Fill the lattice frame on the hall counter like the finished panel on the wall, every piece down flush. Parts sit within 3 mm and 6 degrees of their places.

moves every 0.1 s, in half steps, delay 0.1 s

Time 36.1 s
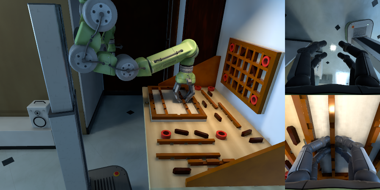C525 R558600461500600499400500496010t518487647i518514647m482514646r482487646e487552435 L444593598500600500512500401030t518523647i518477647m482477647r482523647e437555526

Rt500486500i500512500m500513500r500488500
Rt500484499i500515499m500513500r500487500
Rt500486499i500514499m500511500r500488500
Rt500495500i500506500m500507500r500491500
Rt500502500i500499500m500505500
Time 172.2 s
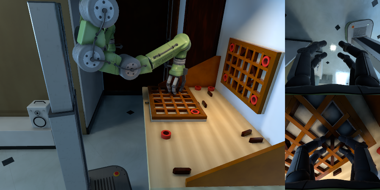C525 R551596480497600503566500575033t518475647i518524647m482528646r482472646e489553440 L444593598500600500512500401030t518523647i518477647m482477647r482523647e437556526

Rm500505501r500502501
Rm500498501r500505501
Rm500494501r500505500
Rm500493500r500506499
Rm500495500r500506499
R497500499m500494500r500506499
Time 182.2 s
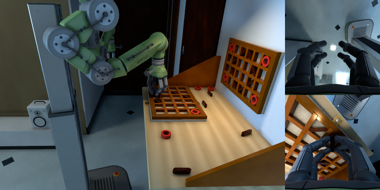C525 R525593467503600503426500568007t518489647i518512647m482511647r482488646e462553424 L444593598500600500512500401030t518523647i518477647m482477647r482523647e437558527

hold
hold
R499500498500498500500
hold
hold
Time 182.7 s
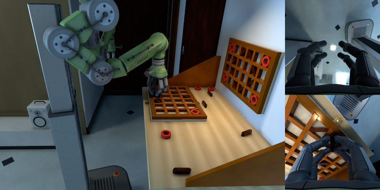C525 R525594466503600503426500567007t518489647i518512647m482511647r482488646e462553424 L444593598500600500512500401030t518523647i518477647m482477647r482523647e437558527

R499502498
R499506498499498498500
R499508498
R498508501
R498506499
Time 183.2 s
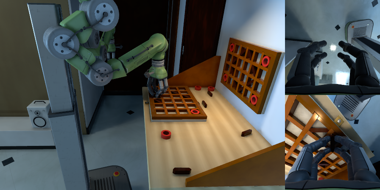C525 R525595466503600503425501566007t518489647i518512647m482511647r482488646e461554424 L444593598500600500512500401030t518523647i518477647m482477647r482523647e437558527

R499506498
hold
hold
hold
R500502500
R501502502
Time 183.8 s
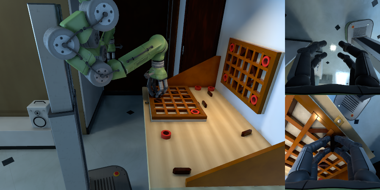C525 R525596466503600503425501566007t518489647i518512647m482511647r482488646e461554424 L444593598500600500512500401030t518523647i518477647m482477647r482523647e437558527

hold
R498502499
R495502497
R496502495
R501502496
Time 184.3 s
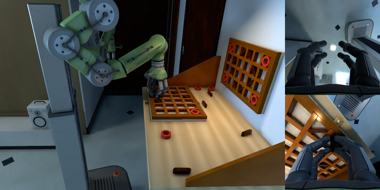C525 R525596466503600503425501566007t518489647i518511647m482511647r482488646e461554424 L444593598500600500512500401030t518523647i518477647m482477647r482523647e437558527

Rm500487494
R501502498
R499502498
hold
hold
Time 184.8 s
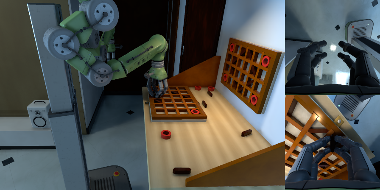C525 R525596466503600503425501566007t518489647i518512647m482511647r482488646e461554424 L444593598500600500512500401030t518523647i518477647m482477647r482523647e437558527

hold
R499500498
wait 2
Rt500505498i500493498m500494498r500506498
Rt500499500i500499500m500499500r500501500
Ri500501500m500501500r500499500
Rt500499500i500502500m500501500r500499500
Rt500498500i500503500m500502500r500498500
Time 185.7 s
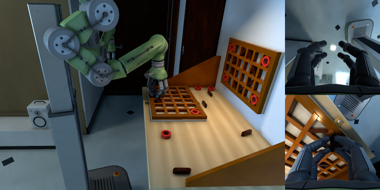C525 R525596466503600503425501566010t518487647i518513647m482512647r482486647e461554424 L444593598500600500512500401030t518523647i518477647m482477647r482523647e437558527

Rt500497500i500503500m500503500r500497500
Rt500491500i500510500m500509500r500492500
Rt500485500i500516500m500512500r500488500
Rt500485499i500516500r500491500
Ri500513499
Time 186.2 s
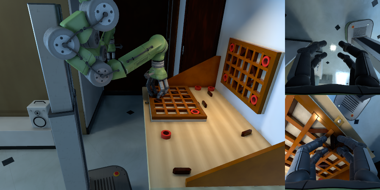C525 R525596466503600503425501566031t518476647i518523646m482522647r482477647e461554424 L444593598500600500512500401030t518523647i518477647m482477647r482523647e437558527

Rt500499500
Rt500503501
Rt500504501i500497501
Ri500494501
hold
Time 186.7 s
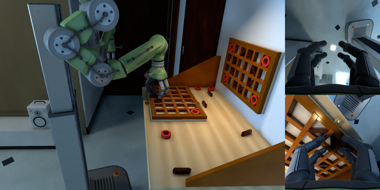C525 R525596466503600503425501566042t518473647i518531646m482525647r482474647e461554424 L444593598500600500512500401030t518523647i518477647m482477647r482523647e437558527

Ri500495501
Ri500496500
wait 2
R521488506500494500500t500495500i500503500m500505500r500495500
R546478513500486500500t500490500i500511500m500511500r500489500
R569482521500478500500t500488500i500514500m500513500r500488500
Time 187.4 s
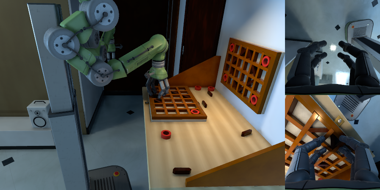C525 R527595467503600503424501565037t518473647i518526647m482526647r482473647e463554425 L444593598500600500512500401030t518523647i518477647m482477647r482523647e437558527

R584492527498472501500i500511500
R592496528498470501500
R592498528500470500500i500502500
R592498526502470499500r500499500
R590498527501470498500
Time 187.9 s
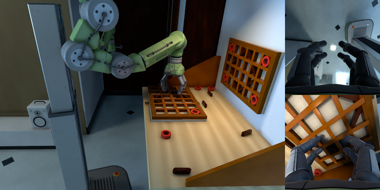C525 R549593474500600502410500544061t518461647i518539647m482539647r482462647e483549436 L444593598500600500512500401030t518523647i518477647m482477647r482523647e437558527

R590498527499470498500
R590498527499470498500
R592498528501470498500
R592498528501470498500
R590498527499470498500
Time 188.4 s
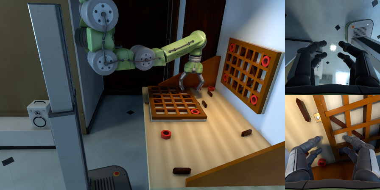C525 R574593481499600501402499517062t518461647i518539647m482539647r482462647e507543447 L444593598500600500512500401030t518523647i518477647m482477647r482523647e437558526

R588500527499470498500
R576502523501474496500
R560506517501480496500
R532508509
R509506503501496498500
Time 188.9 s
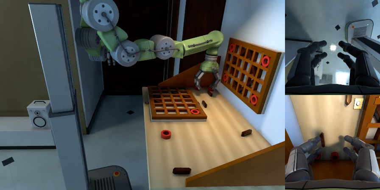C525 R596594488499600499400499492062t518461647i518539647m482539647r482462647e527533455 L444593598500600500512500401030t518523647i518477647m482477647r482523647e437558526

R498504499
hold
hold
hold
R498518499
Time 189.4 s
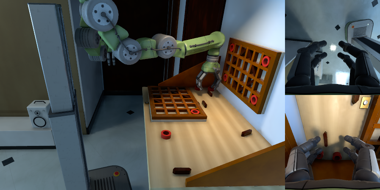C525 R597595489500600500400500490062t518461647i518539647m482539647r482462647e528533456 L444593598500600500512500401030t518523647i518477647m482477647r482523647e437558526

R498534499
R498540499
R498532499
R498518499
R498506499
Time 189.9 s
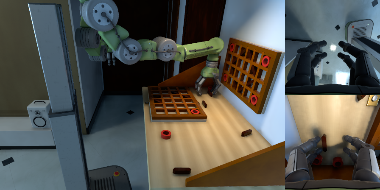C525 R597602489500600500400500491062t518461647i518539647m482539647r482462647e528536456 L444593598500600500512500401030t518523647i518477647m482477647r482523647e437558526

hold
Rr500499500
Rt500503500i500497500m500497500r500503500
Rt500509500i500492500m500491500r500509500
Rt500512500i500488500m500488500r500512500
Rt500513500i500488500m500488500r500512500
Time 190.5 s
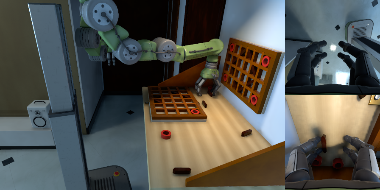C525 R597603489500600500400500491056t518464647i518536647m482537647r482463647e528537456 L444593598500600500512500401030t518523647i518477647m482477647r482523647e437558526

Rt500513500i500488500m500487500r500512500
Rt500506500i500489500m500492500r500511500
Rt500505500i500494500m500494500r500505500
Rt500503499i500498499m500497499r500502499
Rt500507498i500494498m500492497r500506498
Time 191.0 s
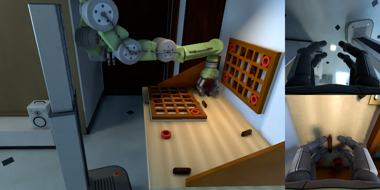C525 R597603489500600500400500490024t518479647i518520647m482522647r482480647e528537456 L444593598500600500512500401030t518523647i518477647m482477647r482523647e437558526

Rt500509497i500489496m500487496r500511496
Rt500509497i500488496m500486496r500513496
Ri500491497
Rt500503499i500497499m500497499r500503499
Rt500502500i500499500m500499500r500501500
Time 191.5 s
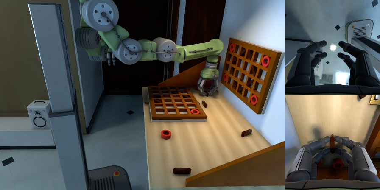C525 R597603489500600500400500491008t518488645i518512644m482512644r482487644e528537456 L444593598500600500512500401030t518523647i518477647m482477647r482523647e437558526

Rt500500501i500501501m500501501r500499501
Rt500499501i500502501m500502501r500498501
Ri500503501m500502501r500498501
Ri500501501r500499501
Rt500497501i500501501m500502501r500499501
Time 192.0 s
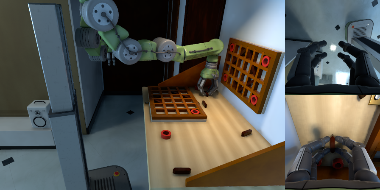C525 R597603489500600500400500491012t518487646i518514645m482514645r482486645e528537456 L444593598500600500512500401030t518523647i518477647m482477647r482523647e437558526

Rt500495501i500503501m500504501r500497501
hold
hold
Rt501498500
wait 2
Rt500499500
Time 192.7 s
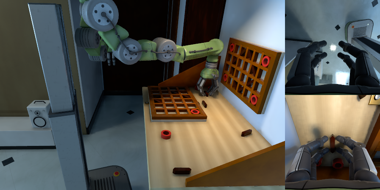C525 R597603489500600500400500491020t519482647i518518646m482518647r482482646e528537456 L444593598500600500512500401030t518523647i518477647m482477647r482523647e437558526

hold
Rt499500500
R497498497t500501500
R497494497t500501500
R499492496
R499494498
R498496499
hold
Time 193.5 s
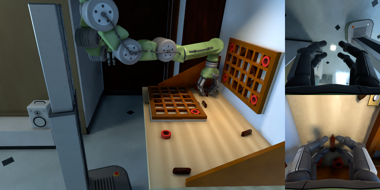C525 R597602489500600500400500491020t519482647i518518646m482518647r482482646e528536456 L444593598500600500512500401030t518523647i518477647m482477647r482523647e437558526

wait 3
Rt500505500i500495500m500495500r500505500
hold
Rt500505500i500495500m500495500r500505500
Rt500505500i500495500m500495500r500505500
Rt500505500i500495500m500495500r500505500
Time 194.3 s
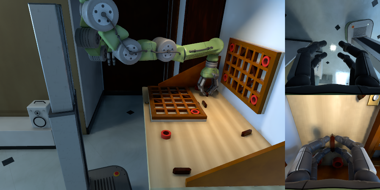C525 R597602489500600500400500491011t519487647i518514647m482514647r482486647e527536456 L444593598500600500512500401030t518523647i518477647m482477647r482523647e437558526

Rt500502499i500497499m500497499r500503499
Rt500504497i500492496m500492496r500507496
Rt500508496i500487494m500487494r500512494
R499488498t500509496i500487494m500487494r500513494
R499468498
R486456496500504500500
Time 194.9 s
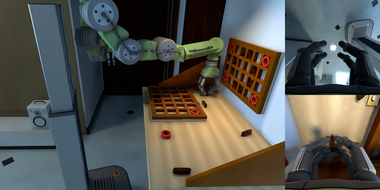C525 R597601489500600500400500491007t519488646i518512646m482511646r482488646e528536456 L444593598500600500512500401030t518523647i518477647m482477647r482523647e437558526

R467458494500512500500
R445470490500522500500
R425482488500530500500
R412494485500534500500
R410498486501536502500
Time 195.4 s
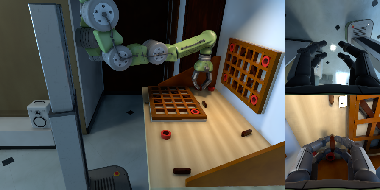C525 R584593487501600500400501509007t519488646i518512646m482511646r482488646e518539453 L444593598500600500512500401030t518523647i518477647m482477647r482523647e437558526

R410500486499536502500
R412500485499536502500
R412502485499536502500
R412502485499536502500
R410500486501536502500
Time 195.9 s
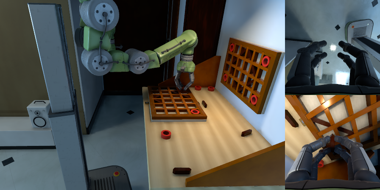C525 R560593483501600500409501541007t519488646i518512646m482511646r482488646e498548445 L444593598500600500512500401030t518523647i518477647m482477647r482523647e437558527

R410500486501536502500
R416502486499532502500
R429504488499528502500
R453506491499520502500
R478506496
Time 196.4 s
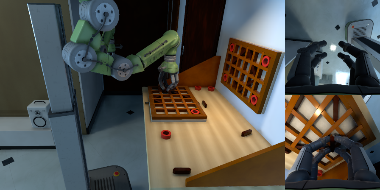C525 R539593480501600500425500566007t519488646i518512646m482511646r482488646e480553437 L444593598500600500512500401030t518523647i518477647m482477647r482523647e437558527

R495506497501502502500
hold
hold
hold
hold
R497502497
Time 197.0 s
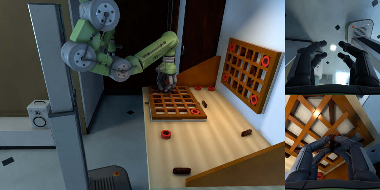C525 R538594480500600500426500567007t519488646i518512646m482511646r482488646e479554436 L444593598500600500512500401030t518523647i518477647m482477647r482523647e437558527

R499508496502498501500
R499508496
R499506498
R498506499
R498504499
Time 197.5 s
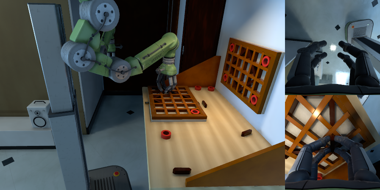C525 R538596480499600501425498567007t519488646i518512646m482511646r482488646e479555436 L444593598500600500512500401030t518523647i518477647m482477647r482523647e437558527

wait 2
R499500498
hold
Rt500506497i500491496m500491496r500509496
Rt500502499i500497499m500497499r500503499
Rt500499500i500501500m500501500r500499500
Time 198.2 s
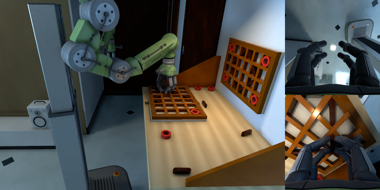C525 R538596480499600501425499567007t519488646i518512646m482511646r482488646e478555436 L444593598500600500512500401030t518523647i518477647m482477647r482523647e437558527

Rt500498500i500501500m500501500r500499500
Rt500498500i500502500m500502500r500498500
Rt500497500i500502500m500502500r500497500
Rt500494500i500505500m500506500r500494500
Rt500487500i500511500m500511500r500487500
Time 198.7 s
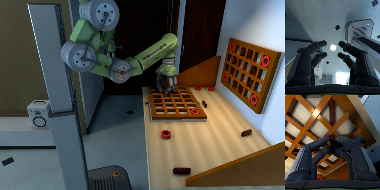C525 R538596480499600501425499567012t519486646i518514646m482514647r482486646e478555436 L444593598500600500512500401030t518523647i518477647m482477647r482523647e437558527

Rt500485500m500511500
Rt500487500i500508500r500490500
Rt500492500r500493500
Rt500500501r500495501
Rt500505501
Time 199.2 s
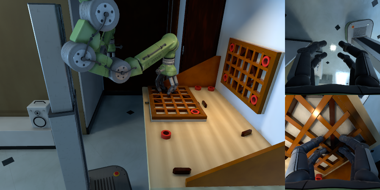C525 R538596480499600501425499567041t519469646i518525646m482526647r482474646e478555436 L444593598500600500512500401030t518523647i518477647m482477647r482523647e437558527

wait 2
Rt500503499r500499501
hold
R498500499500500500500r500500501
hold
Rr500501500
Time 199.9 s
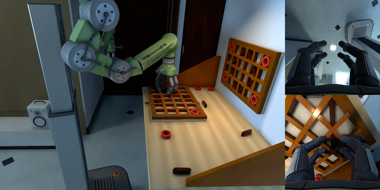C525 R538596480500600501425499567036t519474646i518526647m482526647r482471647e478555436 L444593598500600500512500401030t518523647i518477647m482477647r482523647e437558527

R499502498
R501500496t500502500i500497500m500497500r500503500
R515488481500502500500t500504500i500495500m500495500r500505500
R532476461500506500500r500505500
R550478439500508500500t500504501i500495500m500495500r500506500
R564490424499510498500t500504501i500496500m500496500r500506500
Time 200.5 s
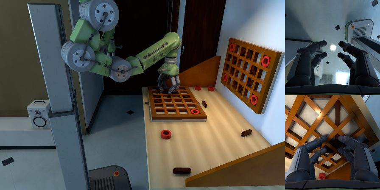C525 R540595477500600501426499567030t519477646i518523647m482523647r482475647e480553436 L444593598500600500512500401030t518523647i518477647m482477647r482523647e437558527

R571498418501512498500t499500500i500499500m500499500r500502500
R570500416501512498500t500504498i500493498m500493498r500507498
R570498416499510498500t500501500i500499500m500499500r500502500
R570498416499510498500t500504499i500496499m500496499r500505499
R570498416499512498500t500506499i500493498m500493498r500508498
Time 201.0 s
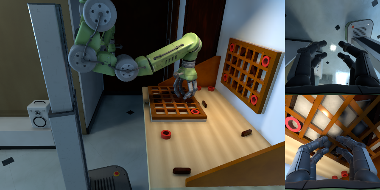C525 R560593454500600502434498575018t518482646i518516646m482516646r482483646e489552433 L444593598500600500512500401030t518523647i518477647m482477647r482523647e437558527

R570500416499512496500t500500501i500501501m500501501r500499501
R570498416499512496500t500498501r500497501
R568498416499510496500
R569498418499510498500
R571498418499512498500m500501500
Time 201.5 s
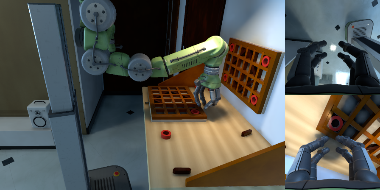C525 R580593432501600502442499581018t518483647i518517647m482517647r482483647e504549428 L444593598500600500512500401030t518523647i518477647m482477647r482523647e437558527

R571498417499512496500i500501500
R571498417499512496500
R571498417499512496500e564464464
R568498421499510496500
R559502432499510496500
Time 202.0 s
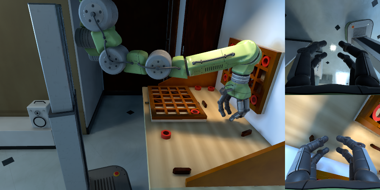C525 R599593409502600502451499587020t518482647i518518647m482518647r482482647e523542419 L444593598500600500512500401030t518523647i518477647m482477647r482523647e437558526

R546506446499508496500
R525506471
R508504491
hold
hold
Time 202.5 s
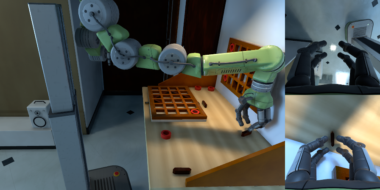C525 R610595397503600502456499590020t518482647i518518647m482518647r482482647e533536412 L444593598500600500512500401030t518523647i518477647m482477647r482523647e437558526

hold
hold
hold
hold
hold
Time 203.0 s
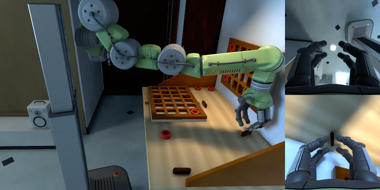C525 R610595397503600502456500590020t518482647i518518647m482518647r482482647e532537412 L444593598500600500512500401030t518523647i518477647m482477647r482523647e437558526

R497498503
R495496504
hold
hold
hold
R498512499
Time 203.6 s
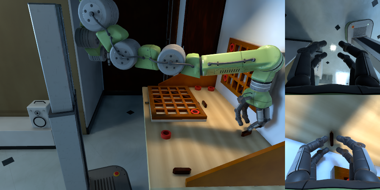C525 R610595398503600502456500590020t518482647i518518647m482518647r482482647e532537413 L444593598500600500512500401030t518523647i518477647m482477647r482523647e437558526

R498526499
R498534499
R498532499
R496520501
hold
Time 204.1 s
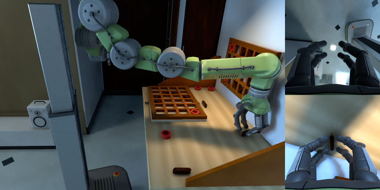C525 R610601398503600502456500590020t518482647i518518647m482518647r482482647e532539413 L444593598500600500512500401030t518523647i518477647m482477647r482523647e437558526

hold
hold
Rt500505500i500495500m500495500r500505500
hold
Rt500505500i500495500m500495500r500505500
Rt500505500i500494500m500495500r500505500
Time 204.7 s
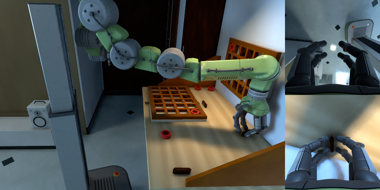C525 R610602398503600502456500590013t518486647i518515647m482515647r482485647e532540413 L444593598500600500512500401030t518523647i518477647m482477647r482523647e437558526

Rt500505500i500494500m500495500r500505500
Rt500501499i500497499m500497499r500503499
Rt500504497i500492496m500492496r500507496
Rt500508496i500487494m500488494r500512494
R498486499t500510496i500487494m500487494r500514494
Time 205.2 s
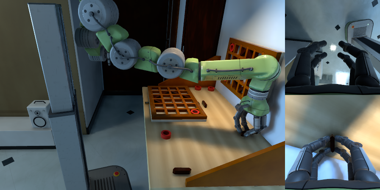C525 R610602398503600502456500590008t518488646i518512647m482512647r482488647e532540413 L444593598500600500512500401030t518523647i518477647m482477647r482523647e437558526

R498466499
R490454509500498500500
R475456529500494500500r500513495
R459470550500490500500
R443484572500488500500
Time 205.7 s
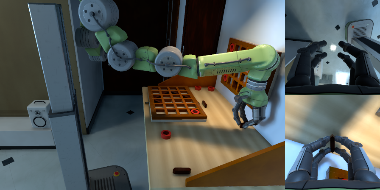C525 R607594401504600502453500588007t518489646i518512647m482511646r482488646e530539414 L444593598500600500512500401030t518523647i518477647m482477647r482523647e437558526

R434494585501486502500
R431498588501484502500
R431500588501482502500
R430500586501482502500
R432500586501484502500
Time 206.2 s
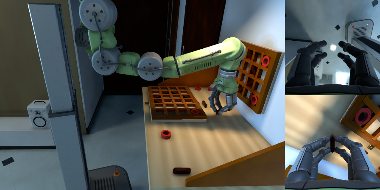C525 R589592424504600502441501581007t518489646i518512647m482511646r482488646e513547424 L444593598500600500512500401030t518523647i518477647m482477647r482523647e437558526

R431502588501484502500
R430502586501484502500
R430500586501484502500
R438502578501484502500
R447506566502486501500e464502513
